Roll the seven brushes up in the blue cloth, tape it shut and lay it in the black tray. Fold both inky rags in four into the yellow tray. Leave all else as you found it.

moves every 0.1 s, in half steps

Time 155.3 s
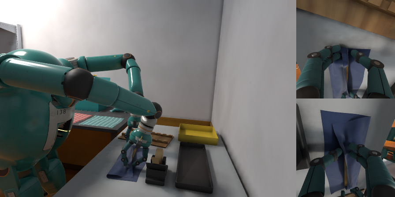C509 R488595432466594502406466506017t500483645i512517647m488517647e451514390 L489597483500600500599500484026t500522645i512479646m488479646e471492539

hold
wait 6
L498502498
L498504496
R500502500 L496504496
hold
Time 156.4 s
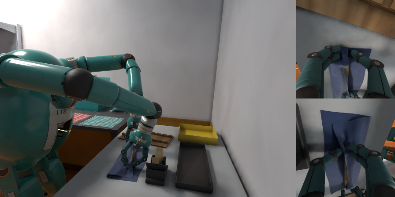C509 R488595432466594502406466506017t500483645i512517647m488517647e451514390 L488598483500600500599500484026t500522645i512479646m488479646e471492539

L498502498
hold
Lm500500501
hold
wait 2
Rt500505500i500495500m500495500 Lt500495500i500504500m500506500
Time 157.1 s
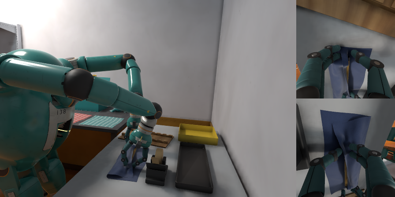C509 R488596432466594502406466506016t500483645i512517647m488516647e451514390 L488598482500600500599500484026t500522645i512479646m488479647e471492539

hold
Rt500505500i500494500m500494500 Lt500495500i500504500m500506499
Rt500505500i500494500m500494500 Lt500495500i500504500m500507499
Rt500505500i500494500m500494500 Lt500495500i500504500
Rt500505500i500494500m500494500 Lt500495500i500504500m500505500
